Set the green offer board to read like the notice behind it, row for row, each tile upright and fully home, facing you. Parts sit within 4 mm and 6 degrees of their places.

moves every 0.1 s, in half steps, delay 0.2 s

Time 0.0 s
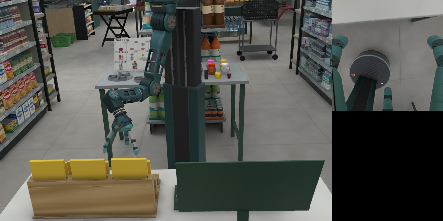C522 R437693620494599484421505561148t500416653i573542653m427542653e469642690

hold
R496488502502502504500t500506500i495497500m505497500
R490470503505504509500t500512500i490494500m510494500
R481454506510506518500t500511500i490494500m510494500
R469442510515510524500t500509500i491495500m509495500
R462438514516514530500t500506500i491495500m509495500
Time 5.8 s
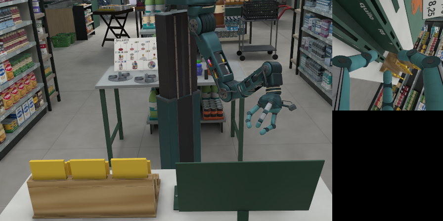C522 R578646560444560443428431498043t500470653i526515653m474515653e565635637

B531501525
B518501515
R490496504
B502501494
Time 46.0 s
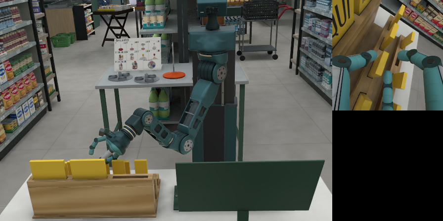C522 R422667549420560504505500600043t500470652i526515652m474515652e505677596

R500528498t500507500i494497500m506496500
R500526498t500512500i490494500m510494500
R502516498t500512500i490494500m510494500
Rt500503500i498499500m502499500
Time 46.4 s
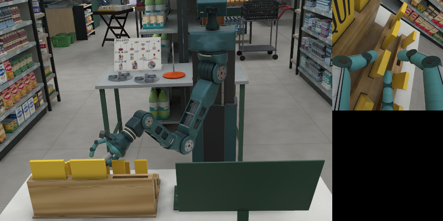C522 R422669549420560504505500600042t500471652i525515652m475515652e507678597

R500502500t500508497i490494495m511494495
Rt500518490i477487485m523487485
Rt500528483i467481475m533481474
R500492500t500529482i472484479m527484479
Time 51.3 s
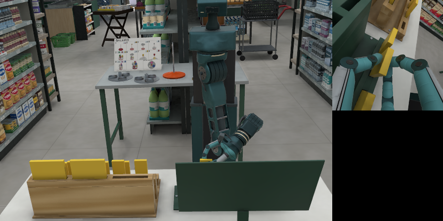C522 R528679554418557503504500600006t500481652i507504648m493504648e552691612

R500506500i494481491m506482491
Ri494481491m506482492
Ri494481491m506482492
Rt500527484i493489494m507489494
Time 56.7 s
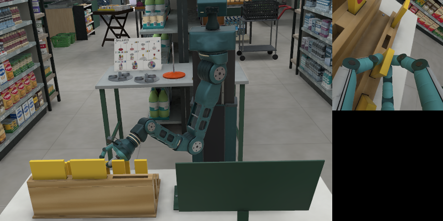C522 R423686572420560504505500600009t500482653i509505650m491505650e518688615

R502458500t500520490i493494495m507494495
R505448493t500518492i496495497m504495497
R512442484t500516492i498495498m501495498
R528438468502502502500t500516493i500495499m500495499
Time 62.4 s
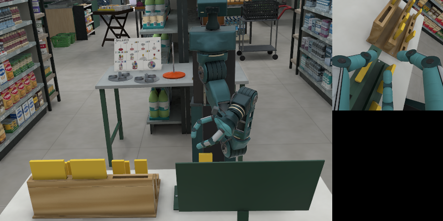C522 R519646538419558496496502600042t500469652i525514652m475514652e559675579

R398506519511498508500t500501500
R393510501511498506500
R392512491511498506500
R391514489509498505500
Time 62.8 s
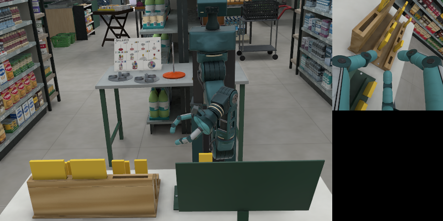C522 R499646545415553499495494600043t500470652i526515652m474515652e548678580

R391514489507496503500
R392514493504496501500
R391512501504496499500
R392512507502496498500
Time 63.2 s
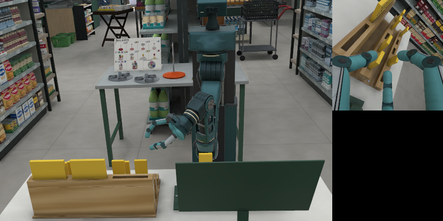C522 R475649543414550502494487599043t500470652i526515652m474515652e532679583

R391510516500496498500
R392508522500496498500
R395506527500496498500
R395506529
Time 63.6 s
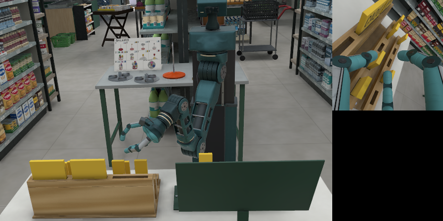C522 R452651546414552500492485599043t500470652i526515652m474515652e518678587

R395504529497498496500
R395502527497500496500
R393502527495502497500
R393502526495504497500
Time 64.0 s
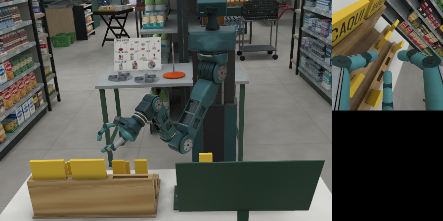C522 R429652552416554499490486599043t500470652i526515652m474515652e505675593

R394504519493506497500
R393508513494506499500
R394516505492508499500
R398524494490510499500
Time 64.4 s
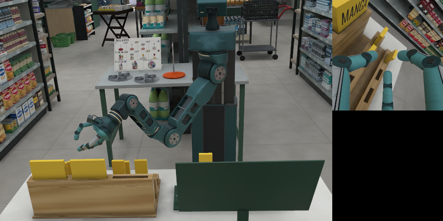C522 R405654557417556500493490599043t500470652i526515652m474515652e492668597

R408536481490512499500
R423544469490512499500
R449544471492508501500
R475540479496504501500
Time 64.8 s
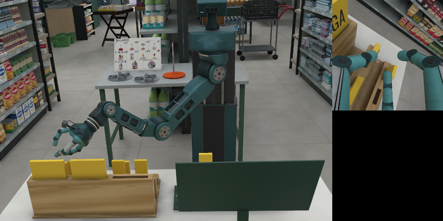C522 R384660555418557503502497600043t500470652i526515652m474515652e483660598

R492524487498502500500
hold
R502500498
hold
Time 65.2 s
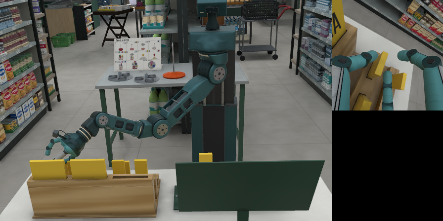C522 R378667552419558504505500600043t500470652i526515652m474515652e481656596

hold
hold
R502514498t500505500i496498500m505497500
R501526496t500511500i491495500m509495500
R502526498t500512500i490494500m510494500
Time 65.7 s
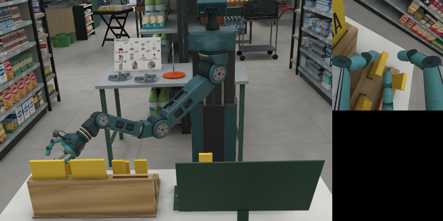C522 R378667552418558504505500600043t500470652i526515652m474515652e481656596

R502516500t500510500i490494500m510494500
R500508500t500507497i492495496m509495496
Rt500516491i480489487m520488487
R500502500t500525485i471483478m529483478
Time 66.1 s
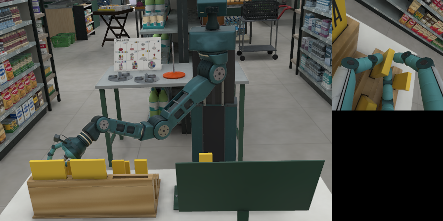C522 R379671551418558504505500600020t500482653i516509653m484509653e482658596

R500500500t500526484i474485481m525485481
R500494500t500530481i479487484m521487483
R500486500t500529483i483489487m517489486
R500472500i484489488m516489487
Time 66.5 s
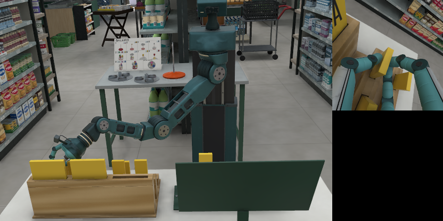C522 R379672551418557504505500600006t500481652i506504647m494504647e482658596

R502458500i485489488m515488487
R502438500t500528484i480489484m520488483
R504420499
R516406498500500502500
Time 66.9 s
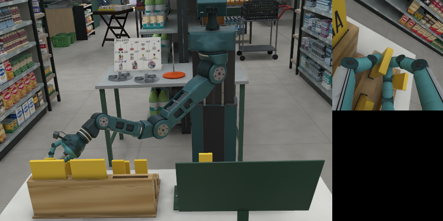C522 R379668551418558504505500600006t500481652i506504647m494504648e481656596

R532402495t500527485i481489485m519489484
R556416494501500504500
R576436495
R596464494500500502500
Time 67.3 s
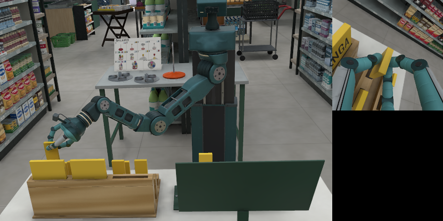C522 R382647550418557504505500600006t500481652i506504647m494504648e479651593

R606482495
R612498494500500502500
R614504494
R614510492
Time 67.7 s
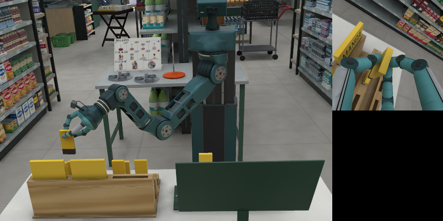C522 R401638549416555503504500600006t500481652i506504647m494504648e485656589

R614512492
R614512490
R613510488502502500500
R615506486
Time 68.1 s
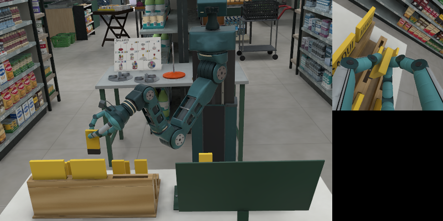C522 R426639548416554503504501600006t500481652i506504647m494504648e498666586

R615504486502500500500
R613504486
R613502488502500500500
R614500490
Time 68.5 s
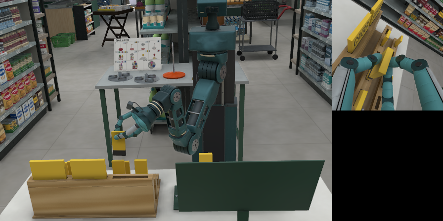C522 R450640545416554503504500600006t500481652i506504647m494504648e512671581

R614500492
R614502494
R615502496502500500500
R615502498
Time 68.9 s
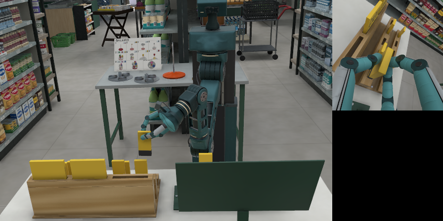C522 R474640543416554503504499600006t500481652i506504647m494504648e528673576

R613504500
R613504502
R613504500500500500500
R613506498500500502500
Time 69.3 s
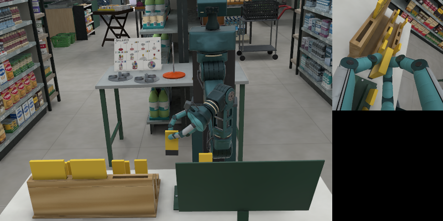C522 R496641543416553503503499600006t500481652i506504647m494504648e547673575

R612508494500500502500
R611510486
R608512478498500502500
R592518463498498502500
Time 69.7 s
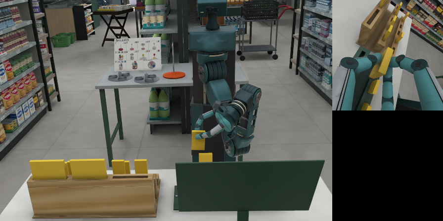C522 R523642542415552503503499600006t500481652i506504647m494504648e564674579

R572524449498498502500
R543530449
R521534461
R505526479
